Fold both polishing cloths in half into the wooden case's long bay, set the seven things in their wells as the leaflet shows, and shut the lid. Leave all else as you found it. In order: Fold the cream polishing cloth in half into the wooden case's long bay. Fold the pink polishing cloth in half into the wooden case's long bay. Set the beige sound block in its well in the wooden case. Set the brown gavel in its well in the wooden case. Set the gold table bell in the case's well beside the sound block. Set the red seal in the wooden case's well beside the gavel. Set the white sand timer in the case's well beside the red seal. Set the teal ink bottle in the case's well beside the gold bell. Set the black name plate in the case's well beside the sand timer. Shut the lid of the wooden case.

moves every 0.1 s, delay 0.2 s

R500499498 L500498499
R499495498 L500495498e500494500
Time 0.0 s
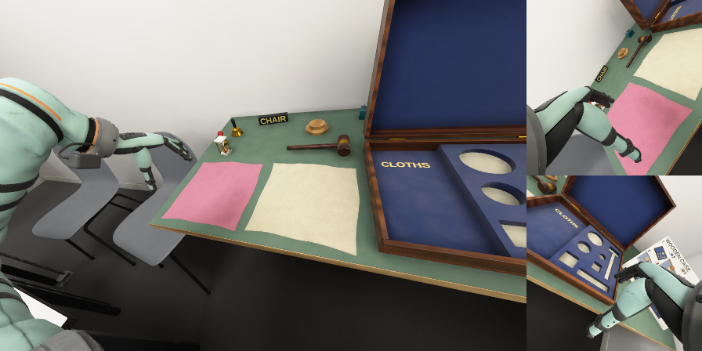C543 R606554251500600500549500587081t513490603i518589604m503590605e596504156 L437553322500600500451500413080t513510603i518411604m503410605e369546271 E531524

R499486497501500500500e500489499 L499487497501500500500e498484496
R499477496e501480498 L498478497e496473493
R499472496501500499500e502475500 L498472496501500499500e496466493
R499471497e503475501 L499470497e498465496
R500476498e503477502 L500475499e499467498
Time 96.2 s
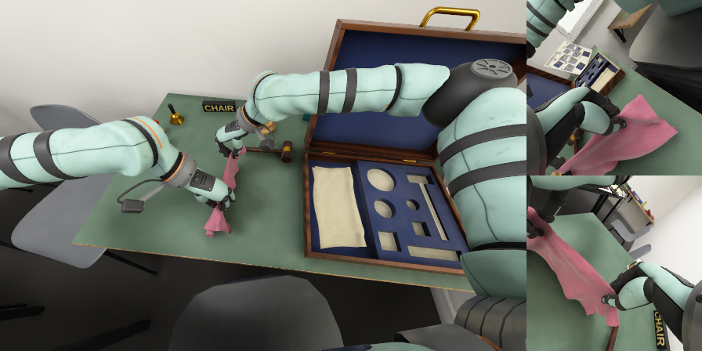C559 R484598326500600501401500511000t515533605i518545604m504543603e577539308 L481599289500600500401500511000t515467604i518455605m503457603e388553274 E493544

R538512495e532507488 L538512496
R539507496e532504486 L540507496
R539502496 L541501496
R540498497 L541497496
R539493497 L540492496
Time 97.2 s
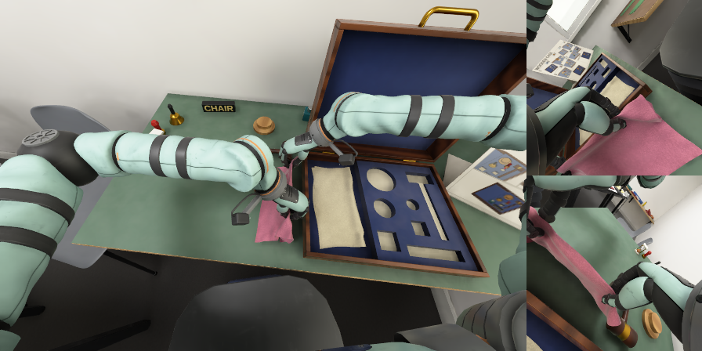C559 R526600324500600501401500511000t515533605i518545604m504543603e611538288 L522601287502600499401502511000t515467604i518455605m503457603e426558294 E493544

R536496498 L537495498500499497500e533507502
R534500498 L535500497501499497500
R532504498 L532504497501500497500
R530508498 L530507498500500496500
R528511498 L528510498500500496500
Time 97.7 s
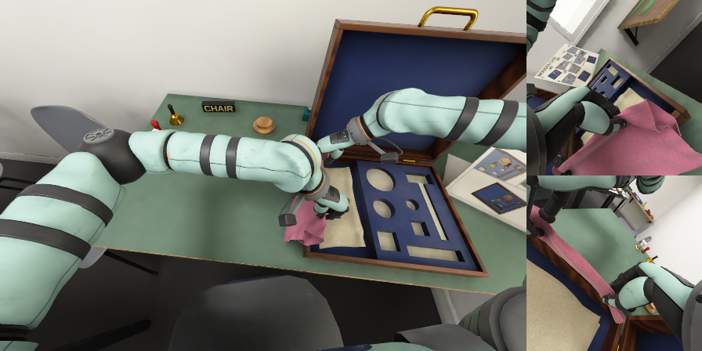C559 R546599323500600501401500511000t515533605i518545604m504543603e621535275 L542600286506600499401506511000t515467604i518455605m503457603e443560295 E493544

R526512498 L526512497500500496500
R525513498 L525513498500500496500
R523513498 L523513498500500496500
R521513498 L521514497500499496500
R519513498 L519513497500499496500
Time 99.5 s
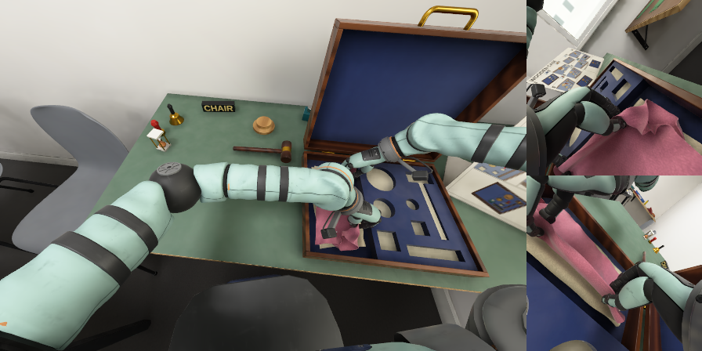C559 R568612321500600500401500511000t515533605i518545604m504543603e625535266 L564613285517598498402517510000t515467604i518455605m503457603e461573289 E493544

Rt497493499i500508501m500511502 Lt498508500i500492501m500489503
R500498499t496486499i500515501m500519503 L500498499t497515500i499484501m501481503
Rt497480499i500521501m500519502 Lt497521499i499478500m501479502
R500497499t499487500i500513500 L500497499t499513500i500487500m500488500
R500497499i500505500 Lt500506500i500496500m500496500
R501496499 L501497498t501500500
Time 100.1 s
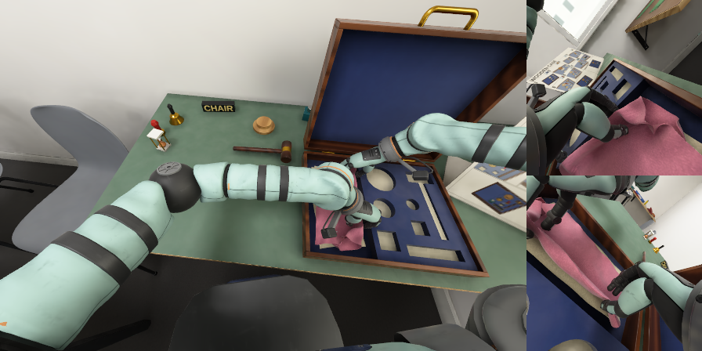C559 R568612321500600501401500511031t512518604i518562605m504561606e626535266 L564613285517598498402517510033t512483604i517437605m504438606e461573289 E493544

R502492499t501500500 L502493498
R502488498 L502487498e504486504
R500483498 L500483498e502478507
R498481499 L498481499
R497484499 L497484500
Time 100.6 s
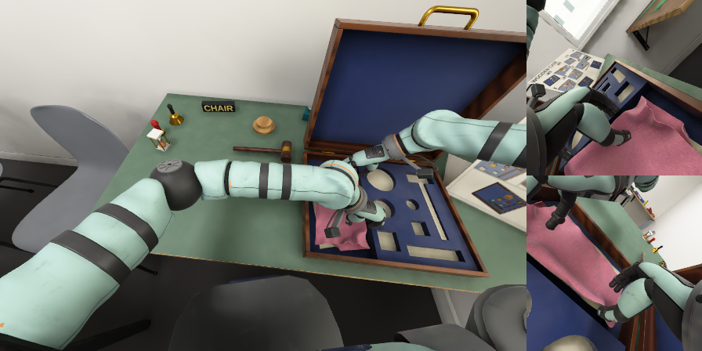C559 R569609321500600501401500511037t513515604i518564605m504564605e626533264 L565609285517598498402517510036t513485604i517436605m504436606e462567290 E493544

R497488499 L497488499
R498493500 L498493499
hold
R499498499
hold
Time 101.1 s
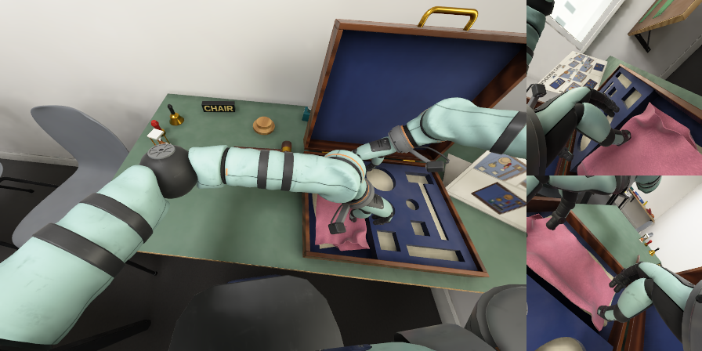C559 R568603322500600501401500511037t513515604i518564605m504564605e626532263 L564603285517598498402517510036t513485604i517436605m504436606e461564292 E493544

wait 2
L490498495500500498500
L481498491500500495500
L476500490500500494500
L476502489500500494500
L478503489499500495500
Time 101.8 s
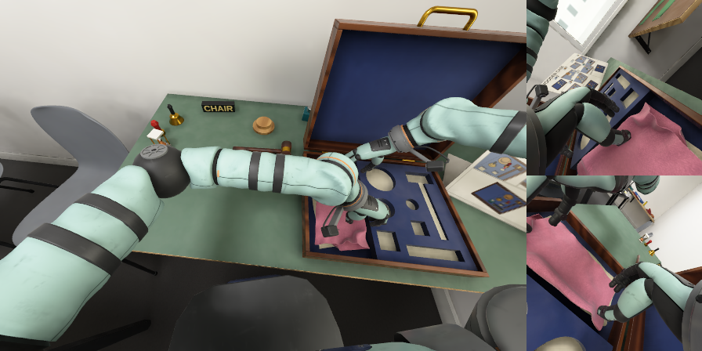C559 R568603322500600500401500511037t513515604i518564605m504564605e626532263 L559603283522598498403522510036t513485604i517436605m504436606e453567293 E493544

L480505490499500495500
L483508492499500496500
L485509493500500497500
L487510494500500497500
L490511495
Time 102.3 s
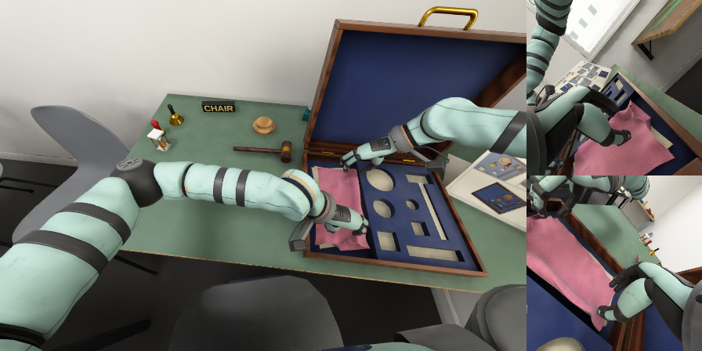C559 R568603322500600500401500511037t513515604i518564605m504564605e626532263 L549607278531595497405531510036t513485604i517436605m504436606e440576290 E493544

L494511496500501499500
L496511497500501499500
L498509498
L499506499
L499503499
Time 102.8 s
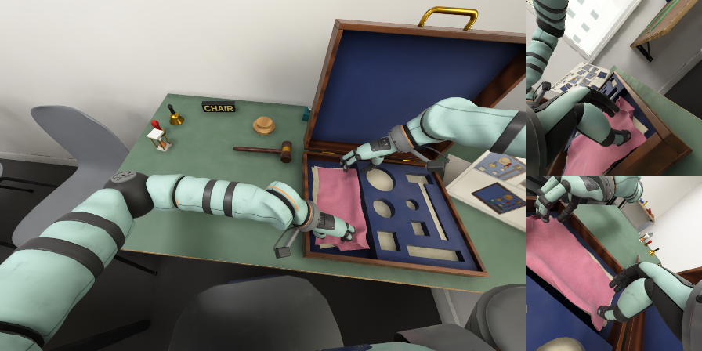C559 R568603322500600501401500511037t513515604i518564605m504564605e626532263 L545613277534594497407534510036t513485604i517436605m504436606e436581288 E493544

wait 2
Lt500501501
L500500499t500502501
L504500498
L508500498
L510500498
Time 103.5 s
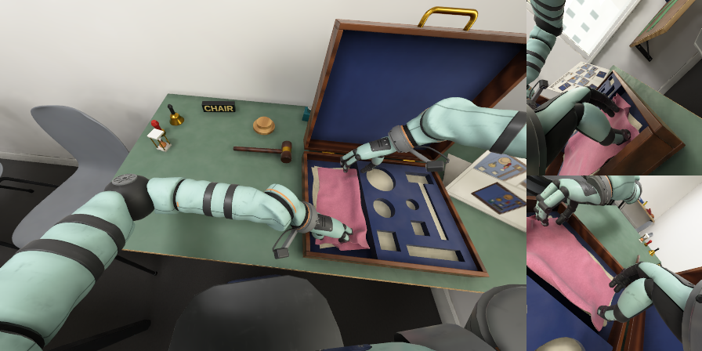C559 R569603322500600501401500511037t513515604i518564605m504564605e626532263 L546615277534594497407534510035t513484605i517436605m504436606e437582288 E493544

L510499498
L507493499500499500500
L505486499500499502500
L506477500501500505500
L507473502501500508500
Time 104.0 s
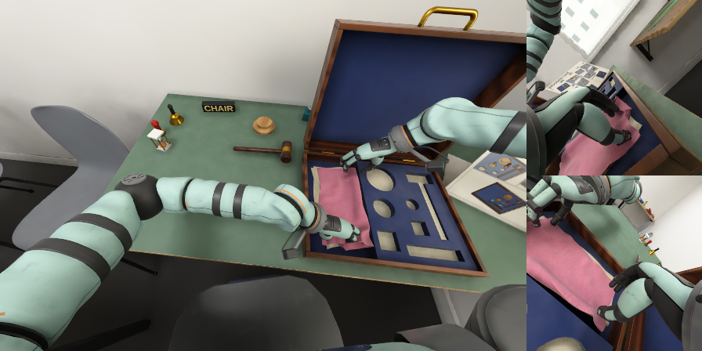C559 R568603322500600500401500511037t513515604i518564605m504564605e626532263 L550613276533594497406533510036t513486605i517436605m504436606e442580289 E493544

L507477502501500508500t500499500
L506484501501500506500
L503490501
L500495499500500501500
hold
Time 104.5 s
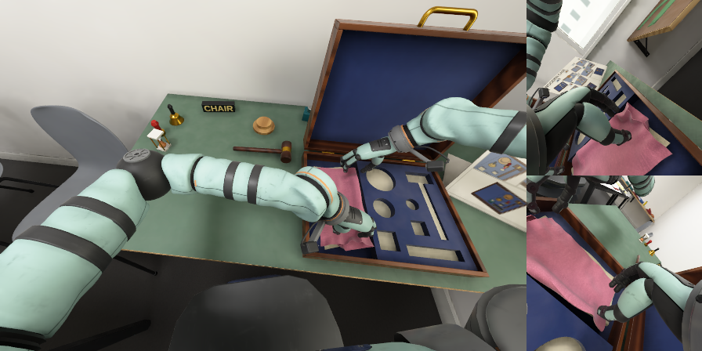C559 R568603322500600501401500511037t513515604i518564605m504564605e626532263 L553603278521598498403521510036t513485605i517436605m504436606e450567293 E493544

hold
L498503492501504502500t500496500i500503500m500503500
L498508486501507505500t500494500i500505500m500506500
L497512485501507505500t500493500i500505500
L497515487500505505500t500498500i500501500m500501500
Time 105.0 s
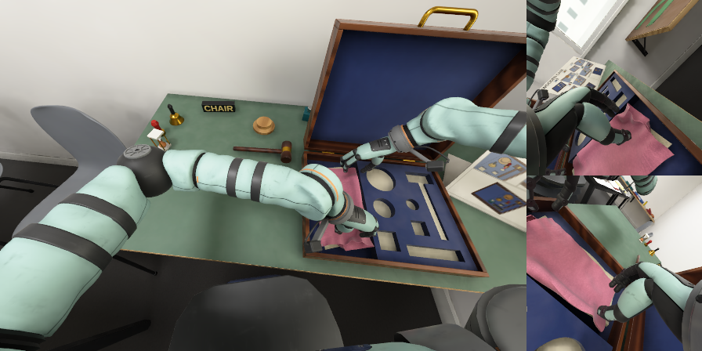C559 R568603322500600501401500511037t513515604i518564605m504564605e626532263 L553604276518598498403518514032t513483605i517438605m504438606e451566293 E493544

L497517490500504504500t501491498i500506499m500503499
L497517492501503502500t500499500i500503500m500502500
L498515494501502501500t500494498i500504499m500503499
L499512496500501501500t499502500i500499500m500501500
L499506498
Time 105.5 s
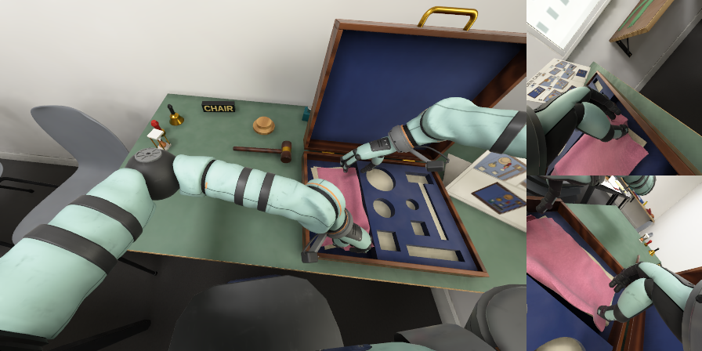C559 R568603322500600500401500511037t513515604i518564605m504564605e626532263 L552613270511599498403511522019t513476604i517444605m504443605e453569292 E493544

hold
hold
hold
Lt502487499i501509500m500512498
hold
Li500510498m500511497
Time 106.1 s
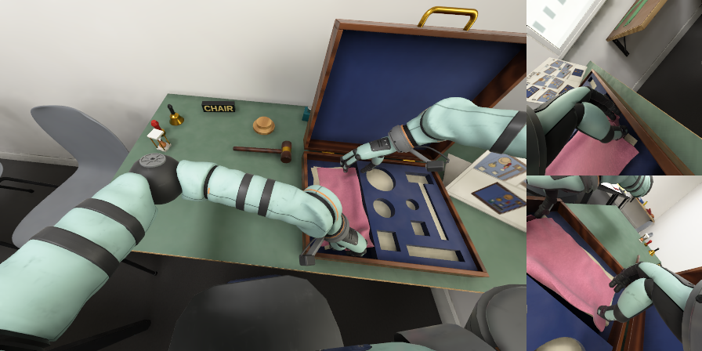C559 R568603322500600501401500511037t513515604i518564605m504564605e626532263 L552616270510599498403511523020t513477604i517444605m504444605e454570292 E493544

Li499509498
Lm500503499
hold
hold
hold
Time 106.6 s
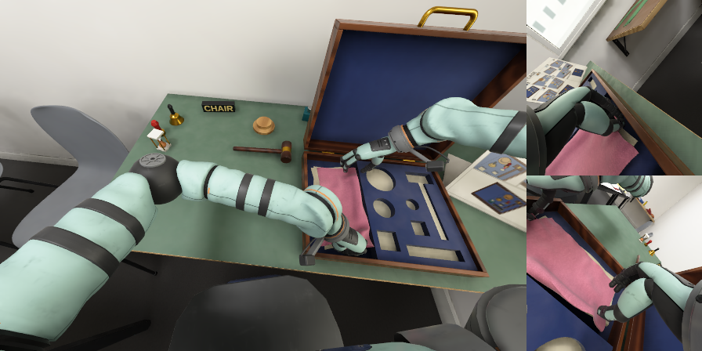C559 R568603322500600501401500511037t513515604i518564605m504564605e626532263 L552616270510599498403511523000t514466604i517456604m504458602e453570292 E493544

hold
L493498499500499500500
L486497500500498500500
L483497500500498500500
L483497500500497500500
L485498500
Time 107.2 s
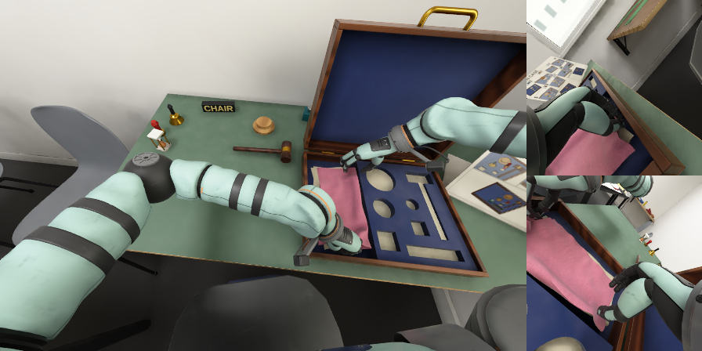C559 R568603322500600501401500511037t513515604i518564605m504564605e626532263 L547615270510599498403511520000t514466604i517457604m504458602e449570292 E493544

L488498500500498500500
hold
L498498499
hold
L499499499
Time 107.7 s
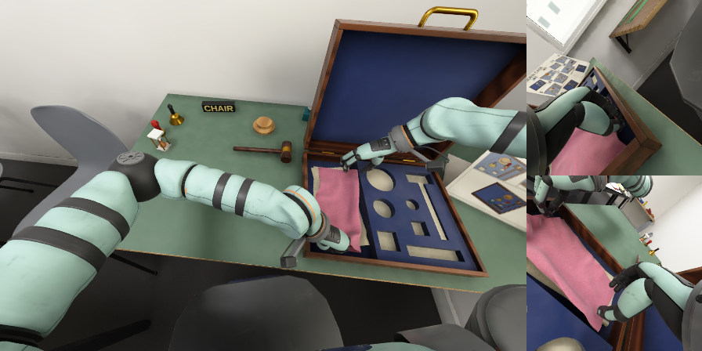C559 R568603322500600500401500511037t513515604i518564605m504564605e626532263 L542615271510599498402511517000t514466604i517457604m504458602e444570293 E493544

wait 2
R497497488496504500500i500499500m500499500
R495496475493508500500t500509499i500494499m500496499
R493496467491510501500t500502500i500498500m500497500
R493497464489512502500t500507499i500495499m500497499
R493499462488513502500t501517496i500488497m500493498
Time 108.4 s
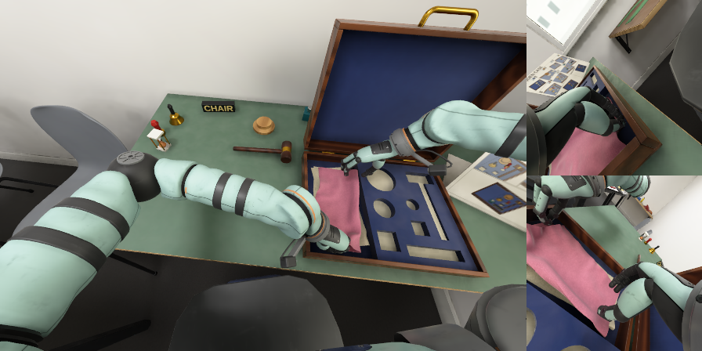C559 R567603314500600494402501519030t513519604i518561605m504562605e627529258 L542615271510599498402511517000t514466604i517457604m504458602e444570293 E493544

R493500462488513502500t500503500i500498500m500499500
R493501463489513503500t500494501i500504501
R494504463489513504500t499490502 L499498499
R494507463489513504500
R493510464490512504500
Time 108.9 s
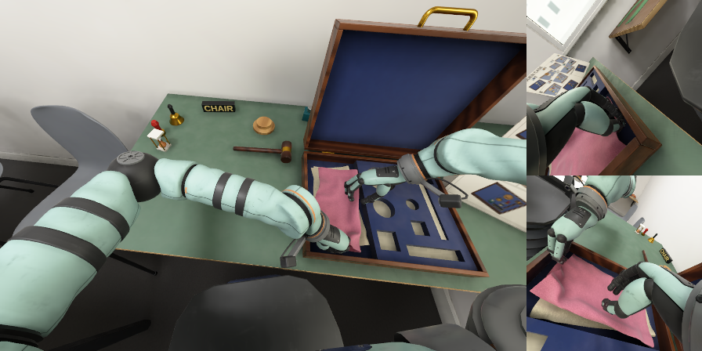C559 R563603294491596474409503542024t513522604i518558605m504559605e628523248 L542615271510599498402511517000t514466604i517457604m504458602e444570293 E493544

R492515468492510504500
R493519473494507503500
R494517482496504502500
R496512491498502501500
R497505496
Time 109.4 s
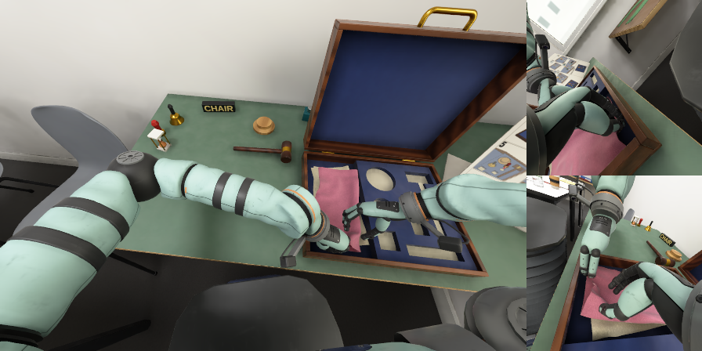C559 R560612277479590463419505558028t512519604i518560605m504560605e629523246 L542615271510599498402511517000t514466604i517457604m504458602e444570293 E493544

R498500498
hold
hold
Rt501505500i500494500m500494500
Rt502516500i501491501m500489500
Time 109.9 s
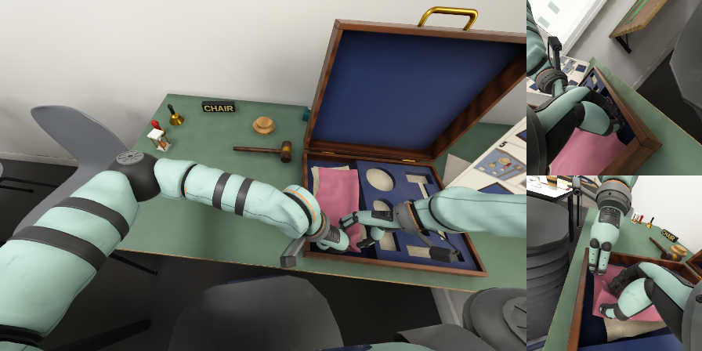C559 R559614276478590462419505559028t512519604i518560605m504560605e629524247 L542615271510599498402511517000t514466604i517457604m504458602e444570293 E493544

Rt502516499i501491500m500489499
Rt501512499i500489498m500488497
Ri499489497
hold
hold
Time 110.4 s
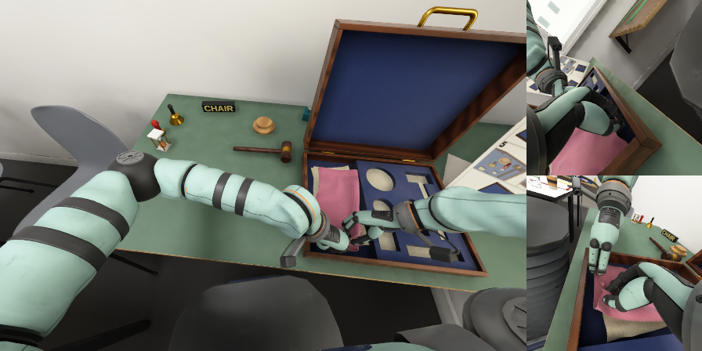C559 R559614276478590462419505559000t514533604i518547605m504545603e629524247 L542615271510599498402511517000t514466604i517457604m504458602e444570293 E493544

hold
hold
R502493499501497500500
R506488498502494500500
R508488497502492501500
R510491497503490503500
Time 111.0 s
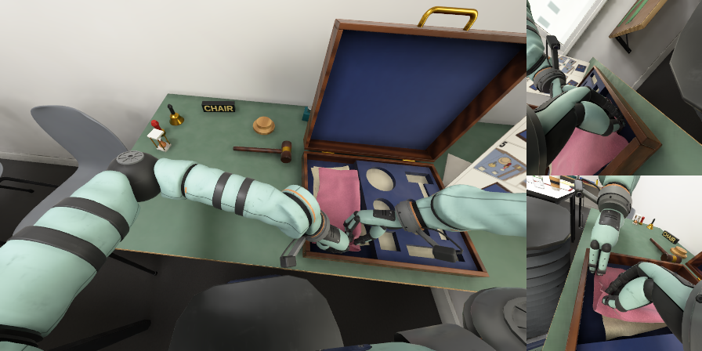C559 R560612275479590462417504555000t514532605i518545604m504544603e628522245 L542615271510599498402511517000t514466604i517457604m504458602e444570293 E493544

R512495497504490504500
R513499497504490503500
R511502498503492503500
R508503498502495502500
R504502498501497501500
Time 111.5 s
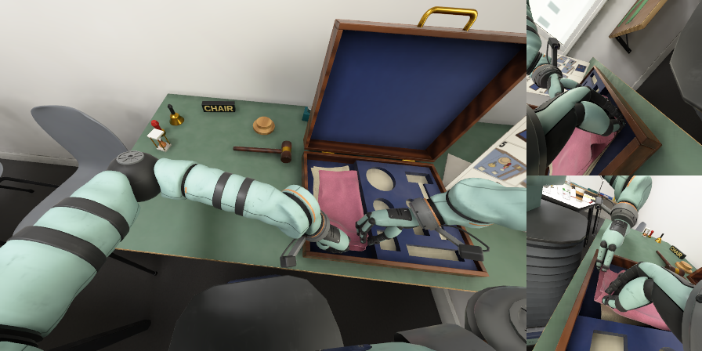C559 R567611275480591465408496540000t514532605i518545604m504544603e628521242 L542615271510599498402511517000t514466604i517457604m504458602e444570293 E493544

R501500498500499500500
hold
hold
R500499499 Lt499506501i500494501m500492503
L499498499t499510500i500489501m500485503
R499500500500500501500 L499497499t499509500m500488502
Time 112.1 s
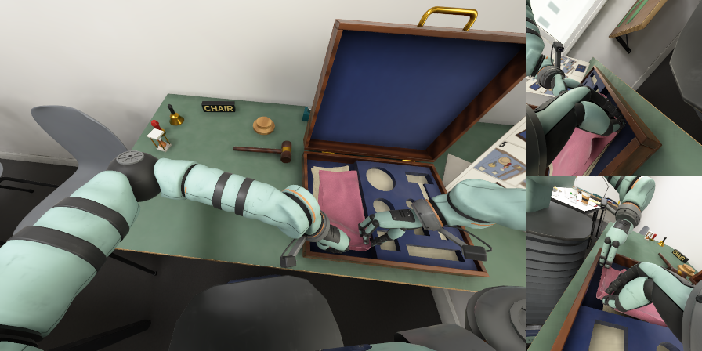C559 R568611274480591465408495538000t514532605i518545604m504544603e628521243 L542615271510599498402511517000t514466604i517456604m504458602e444570293 E493544

Lt499506500m500494500
L500497499m500499500
R500499499501500501500 L500496499
R500500499 L499491499
R499500500 L499486499
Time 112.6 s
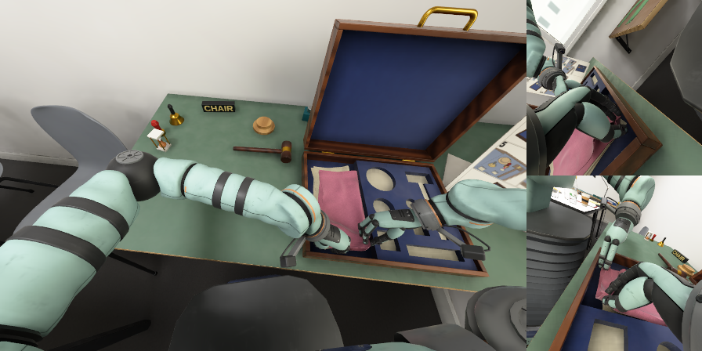C559 R568612274479591465408493538000t514532605i518545604m504544603e629521243 L542614271510599498402511517018t513476604i517446605m504445605e444569293 E493544

R499501501501499502500 L499482499
R499502501501498503500 L499480499
R499501501501497502500 L500482500
R499500500501498502500 L500486501
R499500499501499501500 L499491500
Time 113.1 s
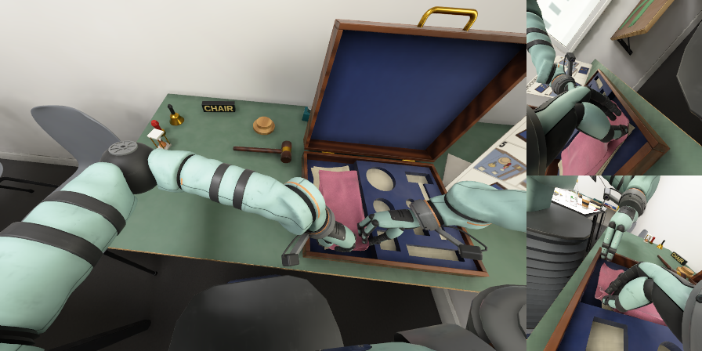C559 R568613275476591465407489536000t514532605i518545604m504544603e629524244 L542606271510599498402511517018t513476604i517446605m504445605e444563295 E493544

R499499499
hold
hold
R500498500t498493500i500509501m500510502
R500497500t498488499i500515501m500516502
Rt498488500m500514502
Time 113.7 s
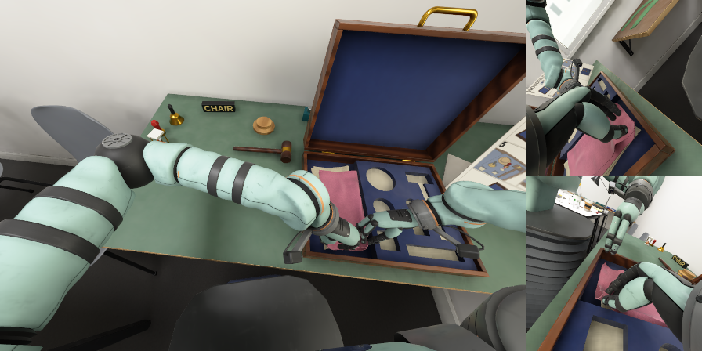C559 R568614275476591466407488534000t514532605i518545604m504545603e629525244 L542604271510599498402511517018t513476604i517446605m504445605e444562295 E493544

R499496499t499494500i500505501m500505501
R500492500t499494501i500499500m500499500
R501488502501500500500
R500487503503500499500e501499489
R499489503504501498500t501500500
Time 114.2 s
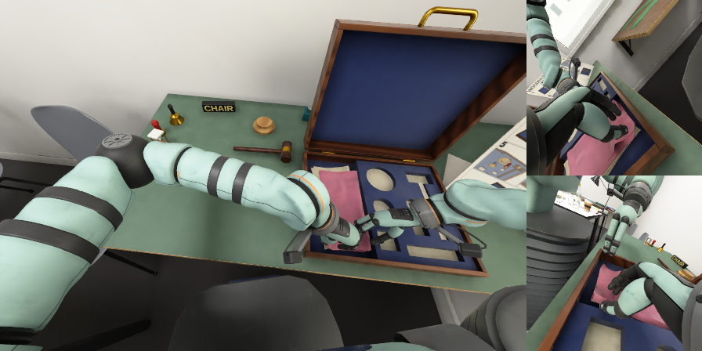C559 R568611276476591466407488534023t512522604i518557606m504557605e629524242 L542604271510599498402511517018t513476604i517446605m504445605e444562295 E493544

R499493501503501499500t501502500
hold
Rt500501500
hold
R499496499 L499498499t500503500i500496500m500497500
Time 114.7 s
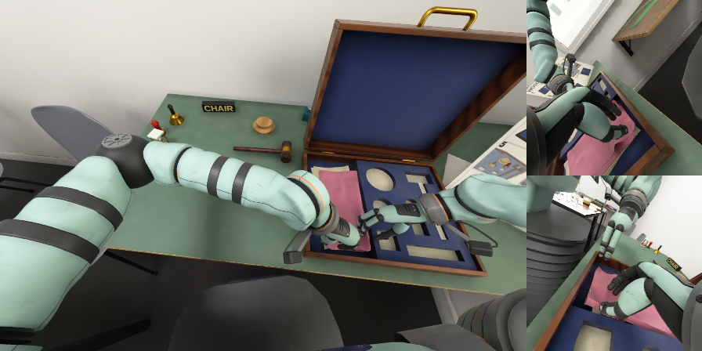C559 R568608277477593470407488535023t513522605i518557605m504557605e630523238 L542604271510599498402511517018t513476604i517446605m504445605e444562295 E493544

R502487500 L499493501499501498500t500509500i500491500m500492500
R504477502 L499488502498503496500t500514500i500486500m500487500
R501476504500499500500 L498487502498503496500t500517500i500484500m500484500
R496480508500498499500 L497489502499502497500t500518500i500483500m500483500
R483489518499496498500 L497492503499502498500t500516500i500485500m500484500
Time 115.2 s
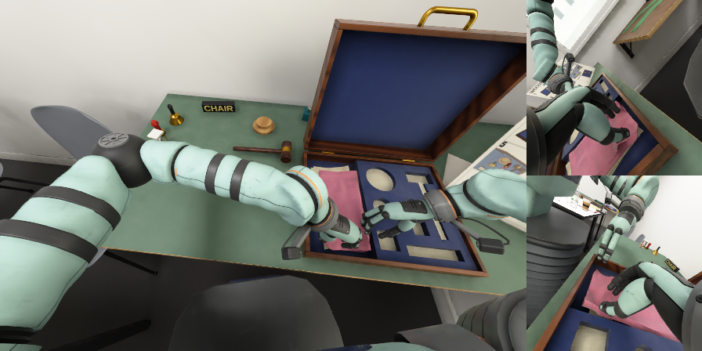C559 R569602278477593471407488534022t513522605i518557605m504557605e629522233 L542601272514599496403514520039t512486604i517434605m504435605e442561296 E493544

R469498528499493496500 L497494502499502498500m500490500
R457503536499491495500 L496495502499502499500
R449506541499490495500 L496495501499502499500
R445507543500490495500 L496495501499502499500
R444507543501490495500e460514577 L495495501
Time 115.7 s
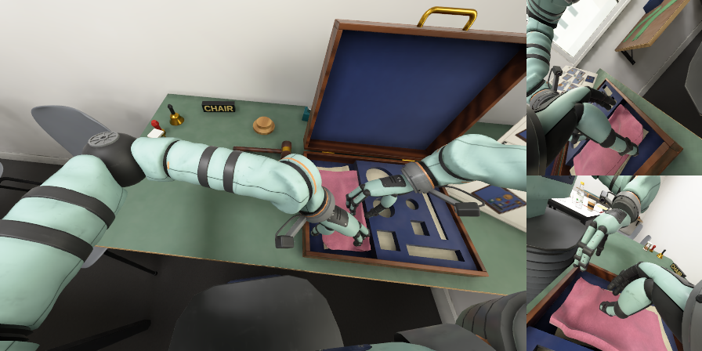C559 R555600292487593466403495523022t513522605i518557605m504557605e626527262 L541598274517598493404518523075t512505604i518417605m504417605e440561296 E493544

R445506542502491495500e451510569 L495495500499501499500
R447504541503493496500e450508556 L494496500499502499500
R454499536503497498500 L493496501
R464493530504501500500 L491496502500501499500
R482482519506506503500e494503505 L488495502499502499500
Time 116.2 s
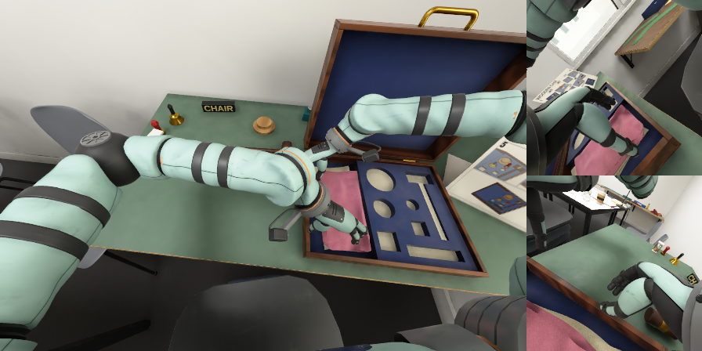C559 R527603316501594466400503506022t513522605i518557605m504557605e603533294 L539596275518598491405520526076t512505604i518417605m504417605e437561295 E493544

R500472511507510504500 L485495502498502499500
R519465512505509500500 L478493503497500499500
R531463517504507495500 L470492504496498498500
R535463523506513498500 L469491502494496497500
R538465525510522503500 L473490501494495497500
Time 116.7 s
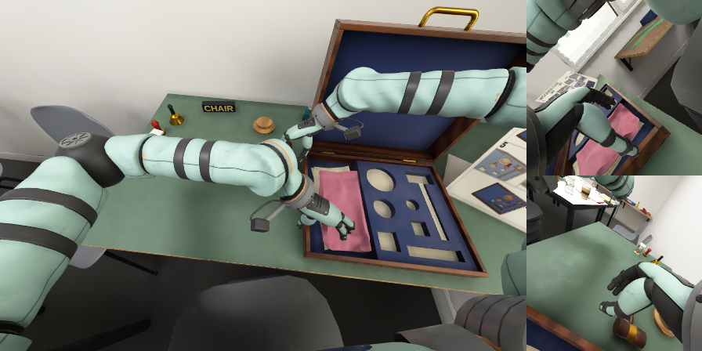C559 R526591327496596474402501519022t513522605i518557605m504557605e606528291 L530593277520597487406523526076t512505604i518417605m504417605e425562293 E493544

R547469512515527507500 L480490500495495498500
R552474497518527508500 L486491498495495498500
R548480488517523506500 L490492497496496498500
R538486485513517504500 L492494498498498498500
R525491488508511502500 L494497499498499499500
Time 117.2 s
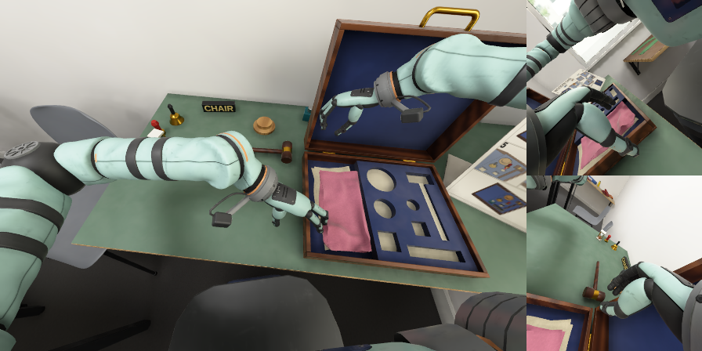C559 R550575334482598503419484556022t513522605i518557605m504557605e624523262 L518589277527594480406530514076t512505604i518417605m504417605e412562289 E493544

R515495492505507500500 L496498500499499499500
R507498496
R502498498500501500500
hold
hold
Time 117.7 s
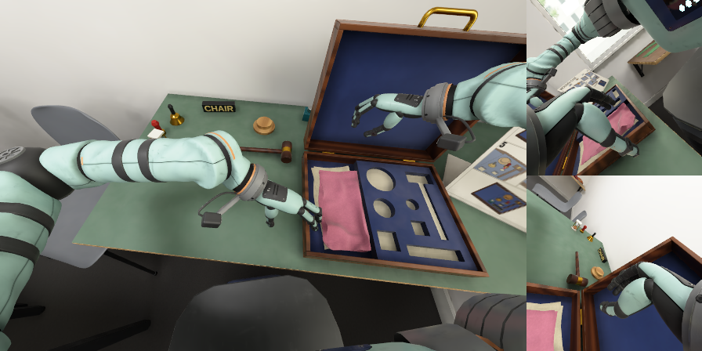C559 R561572330481597518429474566022t513522605i518557605m504557605e628522249 L517588277529593479406532512076t512505604i518417605m504417605e410563288 E493544

hold
B500500496
B499500489
B498501481
B498501473
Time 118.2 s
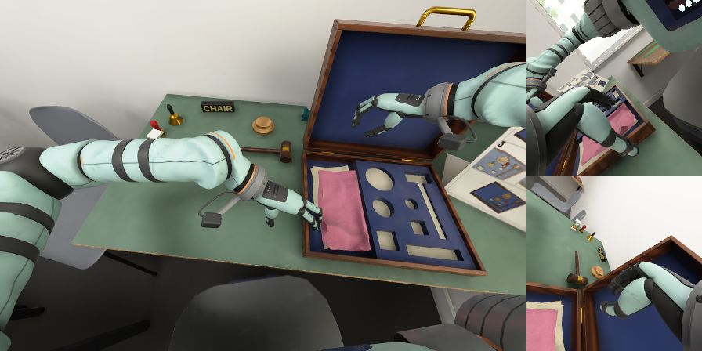C559 R561572330481597517430475566022t513522605i518557605m504557605e628522249 L517588277529593479406532512076t512505604i518417605m504417605e410563288 E493544

R499498498 B498501465
B497501457
B496502451
B496502445
B496502439
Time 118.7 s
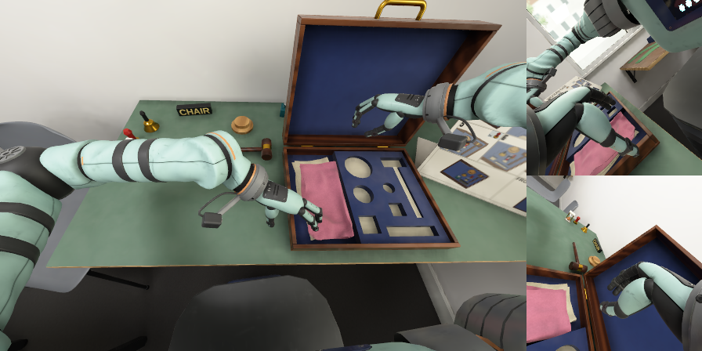C559 R561572330481597517430475566022t513522605i518557605m504557605e628522249 L517588277529593479406532512076t512505604i518417605m504417605e410563288 E493544

B495502434
B495502429
B495502425
B494503422
B494503420
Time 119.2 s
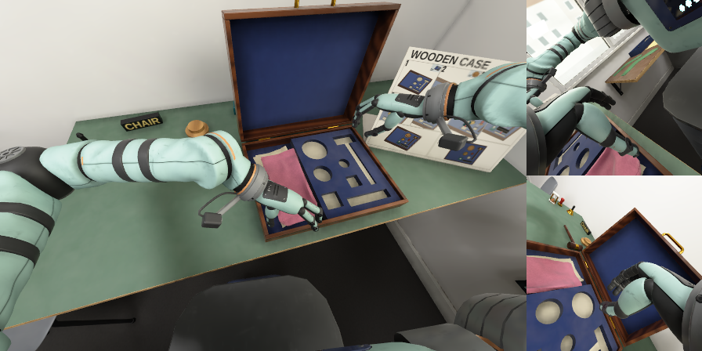C559 R561572330481597517430474566022t513522605i518557605m504557605e628522249 L517588277529593479406532512076t512505604i518417605m504417605e410563288 E493544

B494503419
B494502418
B494502418
B494503418
B494503420
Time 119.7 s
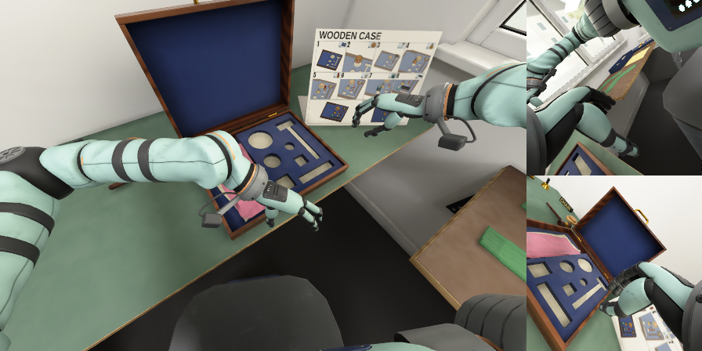C559 R561572330481597517430474566022t513522605i518557605m504557605e628522249 L517588277529593479406532512076t512505604i518417605m504417605e410563288 E493544

B494503423
B495503426
B495502430
B495502435
B496502441
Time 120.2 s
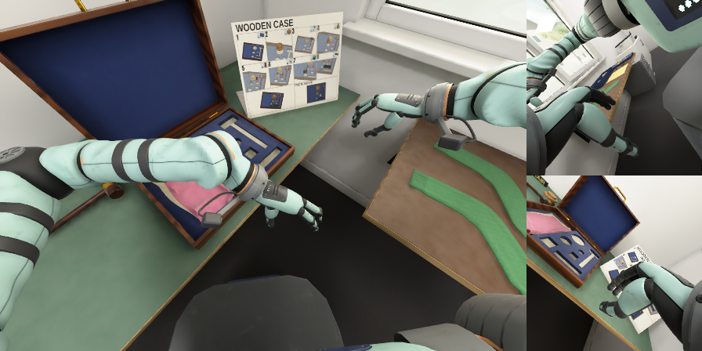C559 R561572330481597517430474566022t513522605i518557605m504557605e628522250 L517588277529593479406532512076t512505604i518417605m504417605e410563289 E493544

B496502446
B496501452
B497501460
B498501467
B498501474
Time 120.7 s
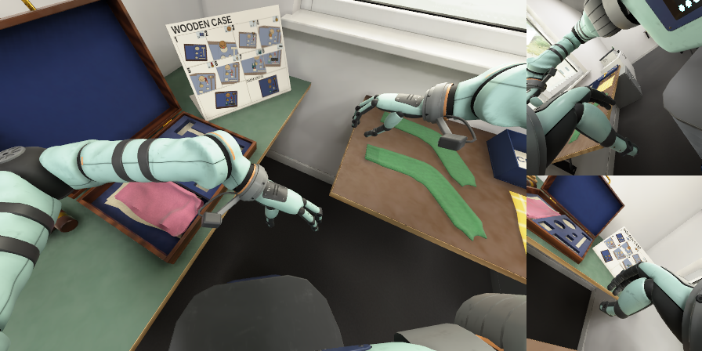C559 R560572330481597517430474566022t513522605i518557605m504557605e628522250 L516588277529593479406532512076t512505604i518417605m504417605e410563289 E493544

B499501482
B499500490
hold
hold
hold
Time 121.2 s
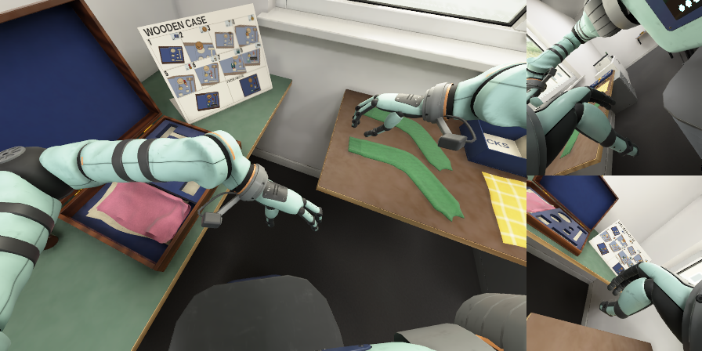C559 R561572330481597517430474566022t513522605i518557605m504557605e628522250 L516588277529593479406532512076t512505604i518417605m504417605e410563288 E493544

hold
E506498
E527494
E559488
E592481
E618476
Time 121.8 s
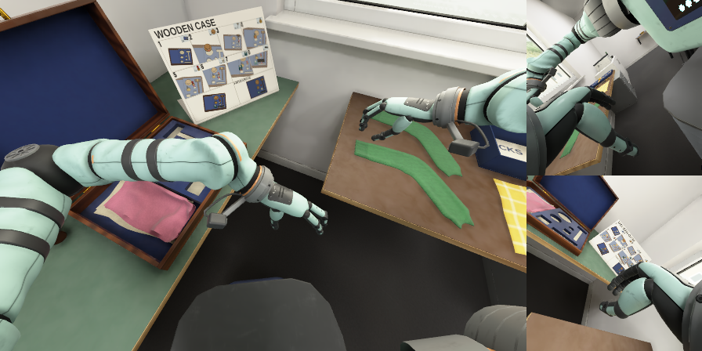C558 R570572323483597519436474573022t513522605i518557605m504557605e629523237 L521588275527593476407532521076t512505604i518417605m504417605e416563296 E499543

E632473
E630474
E614477
E584483
E549490
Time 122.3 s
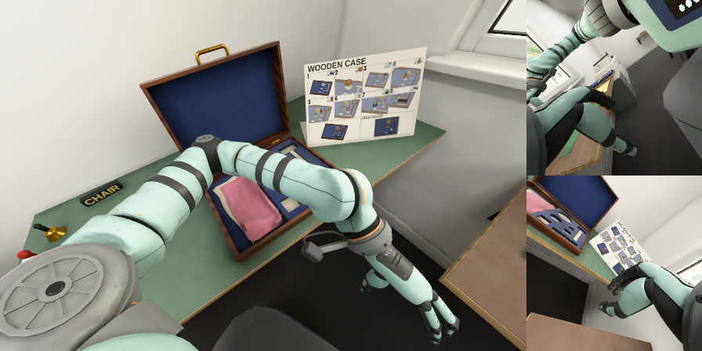C547 R611575261498597525492474596022t513522605i518557605m504557605e607526156 L543591251507593465438532572076t512505604i518417605m504417605e472566331 E536535

hold
hold
hold
hold
hold
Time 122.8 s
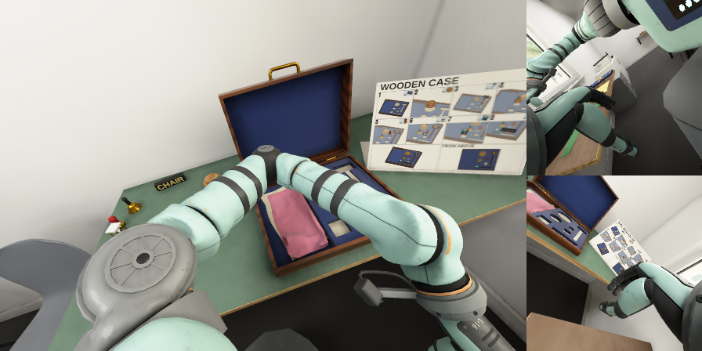C543 R614576241502597525509474596022t513522605i518557605m504557605e592527138 L546592243501593464452532581076t512505604i518417605m504417605e489567334 E546533

hold
L490498509499499499500
L479498520498499499500
L467499531497497498500
L458500539497495498500
L451501544498493498500
L449502546499492499500
